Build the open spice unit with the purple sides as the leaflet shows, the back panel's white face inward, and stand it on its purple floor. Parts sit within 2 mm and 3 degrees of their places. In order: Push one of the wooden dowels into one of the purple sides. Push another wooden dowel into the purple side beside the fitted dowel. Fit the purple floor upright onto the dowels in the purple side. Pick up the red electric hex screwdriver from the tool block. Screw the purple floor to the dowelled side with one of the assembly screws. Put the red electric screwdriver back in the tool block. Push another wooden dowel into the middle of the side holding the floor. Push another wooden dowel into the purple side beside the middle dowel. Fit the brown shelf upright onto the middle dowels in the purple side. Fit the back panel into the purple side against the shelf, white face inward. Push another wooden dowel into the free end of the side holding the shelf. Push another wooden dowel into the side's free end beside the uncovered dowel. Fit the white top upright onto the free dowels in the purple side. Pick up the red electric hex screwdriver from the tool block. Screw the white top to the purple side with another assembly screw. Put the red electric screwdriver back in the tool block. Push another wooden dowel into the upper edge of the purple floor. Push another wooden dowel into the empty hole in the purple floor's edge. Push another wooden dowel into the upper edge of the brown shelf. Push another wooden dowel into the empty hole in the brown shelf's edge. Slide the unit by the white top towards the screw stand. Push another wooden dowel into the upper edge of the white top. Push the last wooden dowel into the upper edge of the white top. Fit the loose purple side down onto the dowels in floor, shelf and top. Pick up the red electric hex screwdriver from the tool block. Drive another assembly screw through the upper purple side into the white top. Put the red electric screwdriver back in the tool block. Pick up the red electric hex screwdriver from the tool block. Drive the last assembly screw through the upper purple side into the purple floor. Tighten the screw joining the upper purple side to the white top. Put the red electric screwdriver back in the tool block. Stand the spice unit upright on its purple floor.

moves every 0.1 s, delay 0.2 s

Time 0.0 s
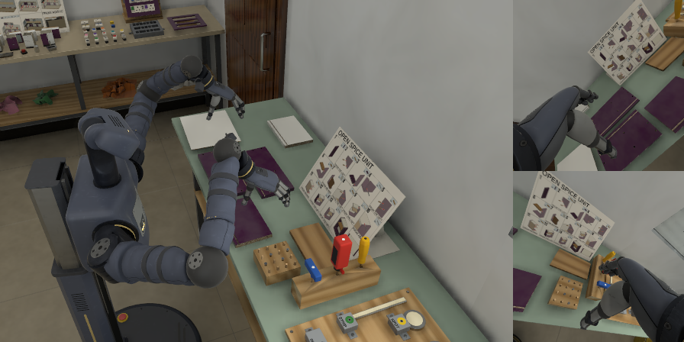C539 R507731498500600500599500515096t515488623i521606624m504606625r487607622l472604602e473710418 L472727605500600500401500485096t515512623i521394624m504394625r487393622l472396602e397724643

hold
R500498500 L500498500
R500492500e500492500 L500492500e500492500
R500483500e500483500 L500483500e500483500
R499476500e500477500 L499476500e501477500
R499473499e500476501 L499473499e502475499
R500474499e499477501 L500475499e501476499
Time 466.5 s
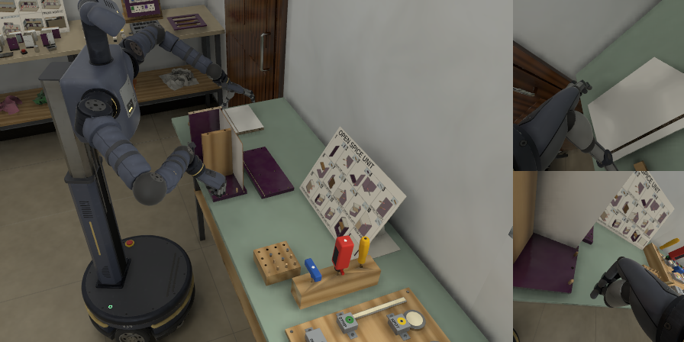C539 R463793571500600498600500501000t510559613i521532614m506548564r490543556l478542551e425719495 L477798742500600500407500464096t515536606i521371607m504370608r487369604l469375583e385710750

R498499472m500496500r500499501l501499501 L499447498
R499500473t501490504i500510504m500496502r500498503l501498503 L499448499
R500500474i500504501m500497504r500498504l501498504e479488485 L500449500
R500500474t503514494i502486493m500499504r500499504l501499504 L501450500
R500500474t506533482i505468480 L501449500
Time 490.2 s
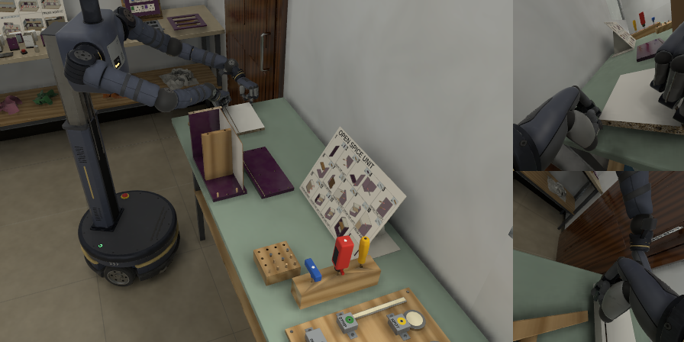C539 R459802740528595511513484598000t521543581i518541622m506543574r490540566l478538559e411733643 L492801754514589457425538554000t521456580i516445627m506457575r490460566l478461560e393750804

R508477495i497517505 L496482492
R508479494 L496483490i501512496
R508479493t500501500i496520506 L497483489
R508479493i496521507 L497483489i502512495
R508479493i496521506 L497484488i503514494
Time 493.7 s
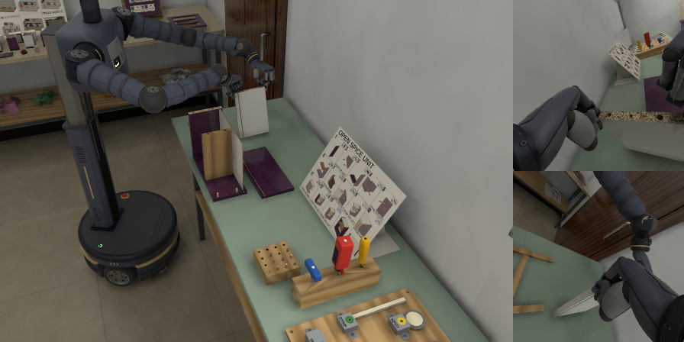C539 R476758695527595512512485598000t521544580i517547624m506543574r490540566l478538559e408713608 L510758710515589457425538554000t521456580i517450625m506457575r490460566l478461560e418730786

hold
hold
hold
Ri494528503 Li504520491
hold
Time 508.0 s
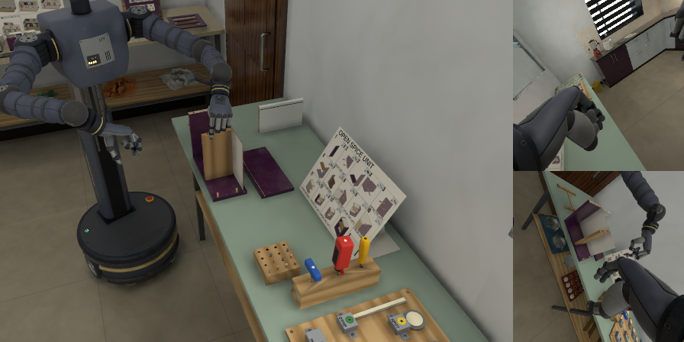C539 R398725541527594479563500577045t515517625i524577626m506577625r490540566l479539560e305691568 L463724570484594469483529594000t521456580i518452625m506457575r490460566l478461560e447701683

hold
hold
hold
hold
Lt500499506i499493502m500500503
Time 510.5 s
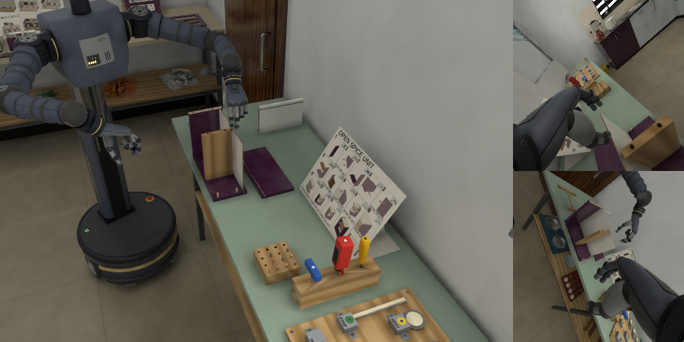C539 R398726541527594479563499578045t515517625i524577626m506577625r490540566l479539560e305691569 L479736609502598480479520596052t515486625i524418626m506419625r490460566l479461560e458705719

L520514547505497494500t500503500i500502499m500502500r500500501l500500501
L519514547505497494500
L519514547505498495500i500499500
L520513547504498495500
L521514547504497495500
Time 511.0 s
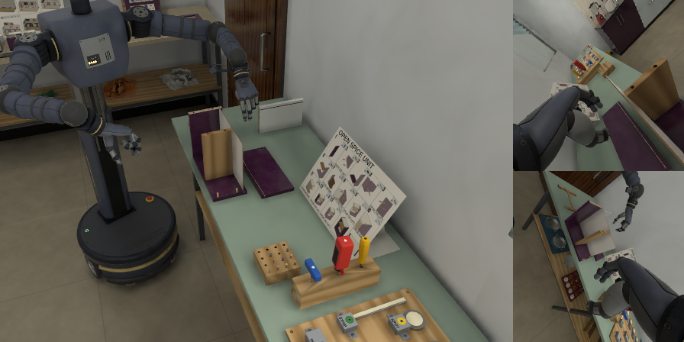C539 R398726541527594479563500578045t515517625i524577626m506577625r490540566l479539560e305691569 L490743633512599488476515596042t515480624i523423625m506424625r490460566l479461559e456704740

L520514547505497495500e492488530
L520514547505497494500
L520513547504497494500
L520515547505497495500
L520514547505498495500
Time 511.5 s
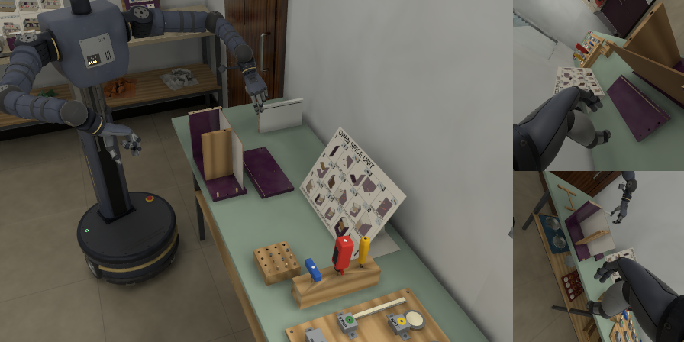C539 R398726541527594479563500578045t515517625i524577626m506577625r490540566l479539560e305691569 L502751662523597498472509596046t515484624i523423625m506423625r490460566l478461560e452699758

L520514547505498494500
L520514548505497494500
L520514547504497494500
L520514547504497494500
L520516544504497495500
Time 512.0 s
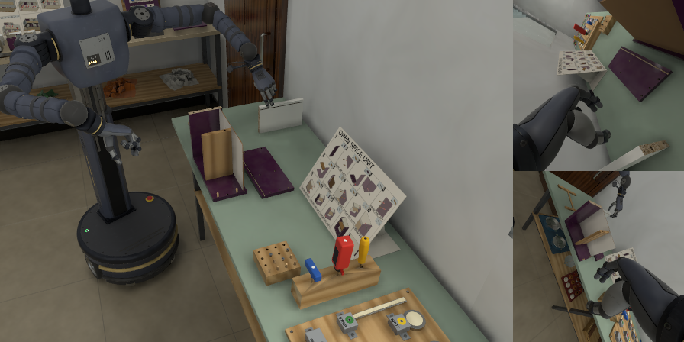C539 R398726541527594479563500578045t515517625i524577626m506577625r490540566l479539560e305691569 L513758688533594508468503595046t515484624i523423625m506423625r490460566l478461560e446693770

L517519531503498497500
L514521516
L507515505501500499500
hold
hold
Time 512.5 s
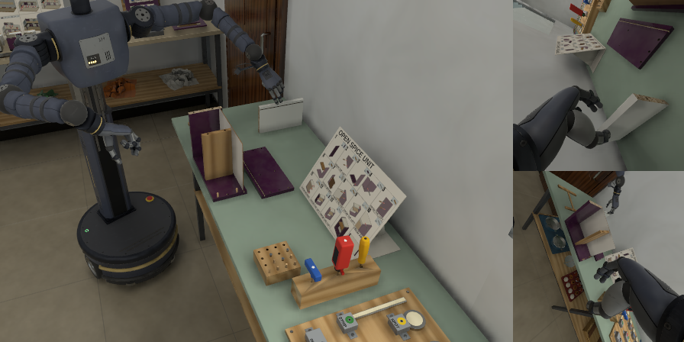C539 R398725542527594479563500578045t515517625i524577626m506577625r490540566l479539560e305691569 L522768707539591514465500594046t515484624i523423625m506423625r490460566l478461560e444692773

L499499500
hold
hold
hold
hold
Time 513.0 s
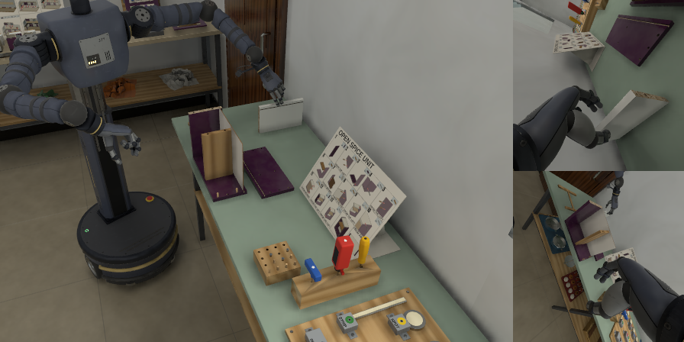C539 R397725541527594479563500578045t515517625i524577626m506577625r490540566l479539560e305691569 L523769707540590515465500594046t515484624i523423625m506423625r490460566l478461560e444693773

hold
hold
hold
L504507502
L509515504500500501500
L509519505
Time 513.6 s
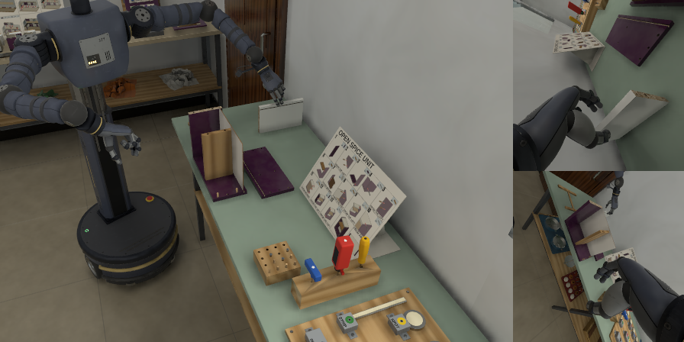C539 R398725541527594479563500578045t515517625i524577626m506577625r490540566l479539560e305691569 L523769707540590515465500594046t515484624i523423625m506423625r490460566l478461560e444693773

L508518504
L508517503
L507516503
L504510502
hold
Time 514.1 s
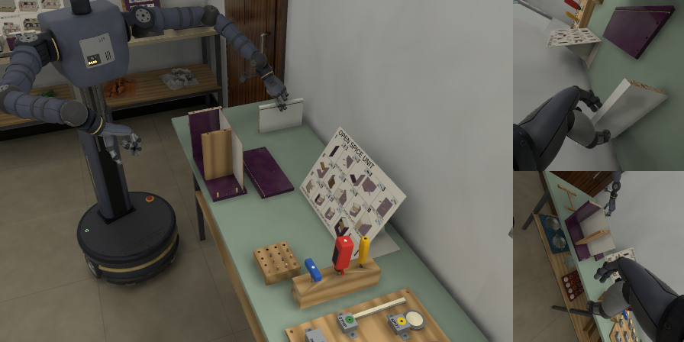C539 R398726541527594479563500578045t515517625i524577626m506577625r490540566l479539560e305691569 L527778709539591515465500594046t515484624i523423625m506423625r490460566l478461560e446698769

hold
Lt500496500i500503500m500503500
Lt500495500i500504500m500504500
Lt500495500m500504500
Lt500496500i500504500m500504500
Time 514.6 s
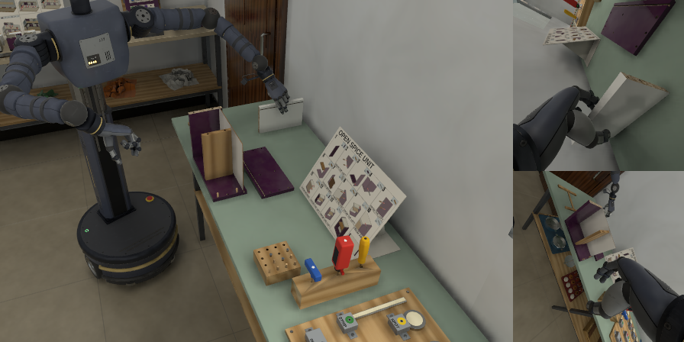C539 R398725541527594479563500578045t515517625i524577626m506577625r490540566l479539560e305691569 L528781710539591515465500594043t515482624i523424625m506424625r490460566l478461560e447699768

Lt500496500i500504500m500504500
Lm500504500
Lt500496500i500503500m500504500
Lt500496500i500503500m500504500
Lt500496500i500503500m500504500
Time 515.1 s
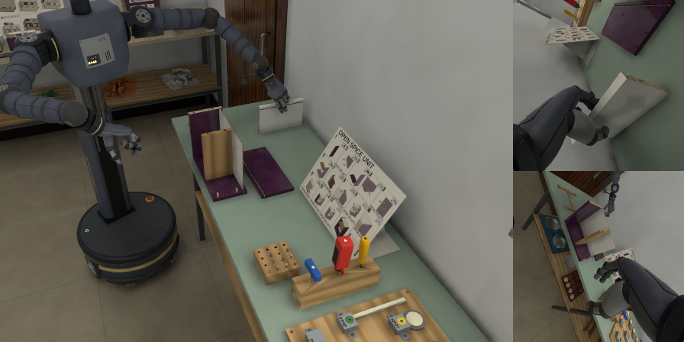C539 R398726541527594479563500578045t515517625i524577626m506577625r490540566l479539560e305691569 L528781710539591515465500594031t515476624i523430625m506431625r490460566l478461560e447699768

Lt500496500i500503500m500504500
Lt500496500i500503500m500504500
Lt499496500i500503500m500504500
Lt499496500i500503500m500504500
Lt500496500i500503500m500504500
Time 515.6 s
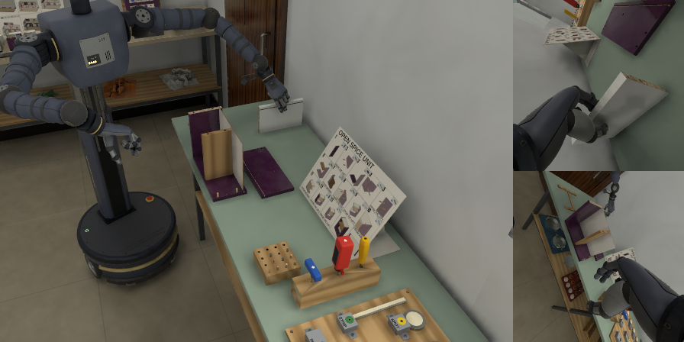C539 R398726541527594479563500578045t515517625i524577626m506577625r490540566l479539560e305691569 L528781710539591515465500594019t516470624i523435625m506437625r490460566l478461560e447699768

Lt500498500i500503500m500504500
Lt500501500i500503501m500499500
Li500503501
Li500504500
Li500507500
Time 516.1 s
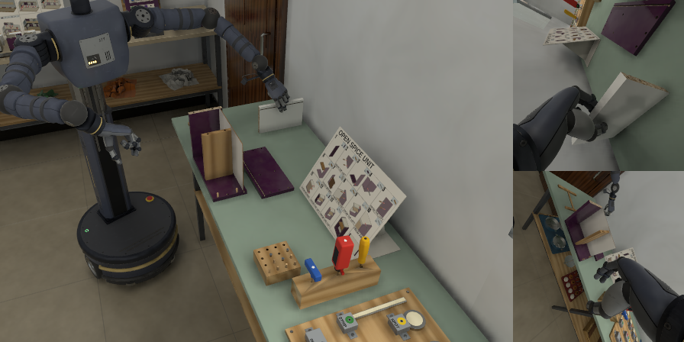C539 R398725541527594479563500578045t515517625i524577626m506577625r490540566l479539560e305691569 L528781710539591515465500594015t515469625i523439626m506439626r490460566l478461560e447699768

Lt501489497i499506498m500505498r500500499
Lt504468487i497514494m500514494r500500497l500500498
Lt507453473i496522488m499521488l501500497
Lt508452469i495526486m499522487r500500497
L500497500t508453470i496527486r500500497l501499497
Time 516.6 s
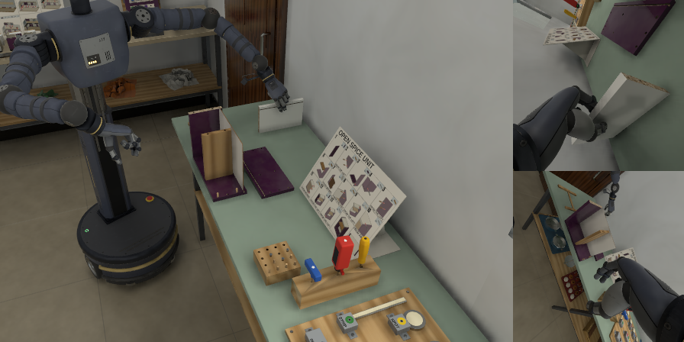C539 R398726541527594479563500578045t515517625i524577626m506577625r490540566l479539560e305691569 L528781710539591515465500594010t515467624i523441626m506441624r490460565l478461559e447699768

L500494500r500500497
L499490499r500500497l500500498
L497489499500499500500m500523487r500500497l500500498
L495492498500493500500
L494495497500486500500r500499497l500499498
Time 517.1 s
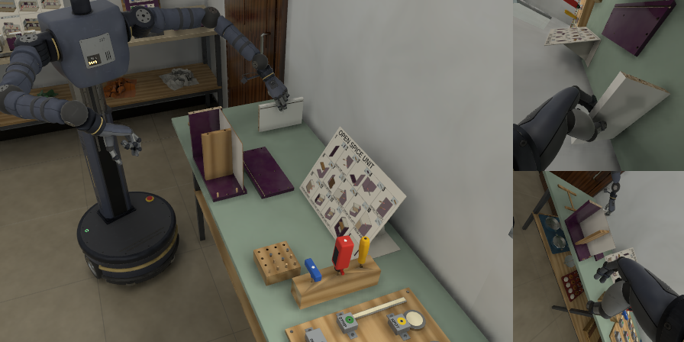C539 R398726541527594479563500578045t515517625i524577626m506577625r490540566l479539560e305691569 L528779710539591515465500594009t515465624i524442626m505441624r490460560l479460555e446698768

L494497496500483500500
L495497495500482500500
L494498495500482500500r499499499l500499498
L494498495500482499500
L493499496500482499500
